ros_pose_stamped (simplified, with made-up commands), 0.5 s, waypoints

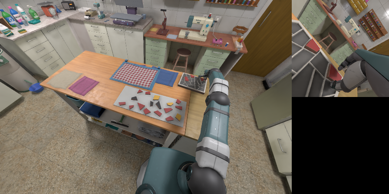R 888 -87 43, 16 -12 -98, 99 2 16, 22, tips 15 21 125, 16 72 126, 6 43 73. Base. Head 19 53. Camera 10 197 733, 57 20 -80, 33 -94 0
pose: {position: {x: 0.8880, y: -0.0869, z: 0.0427}, orientation: {x: 0.699, y: 0.708, z: 0.014, w: 0.102}}
gripper: {position: 0.0216}
thumb: {thumb_x: 0.0149, thumb_y: 0.0211, thumb_z: 0.1248}
index: {index_x: 0.0157, index_y: 0.0721, index_z: 0.1258}
middle: {middle_x: 0.0063, middle_y: 0.0434, middle_z: 0.0733}
base: {forward: 0.0000, left: 0.0000, turn_left: 0.000}
head: {pan: 0.337, tilt: 0.926}

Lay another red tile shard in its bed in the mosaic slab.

pose: {position: {x: 0.8884, y: -0.0868, z: 0.0700}, orientation: {x: 0.699, y: 0.708, z: 0.014, w: 0.102}}
gripper: {position: 0.0212}
thumb: {thumb_x: 0.0149, thumb_y: 0.0213, thumb_z: 0.1249}
index: {index_x: 0.0157, index_y: 0.0712, index_z: 0.1257}
middle: {middle_x: 0.0063, middle_y: 0.0435, middle_z: 0.0739}
base: {forward: -0.0001, left: 0.0000, turn_left: 0.000}
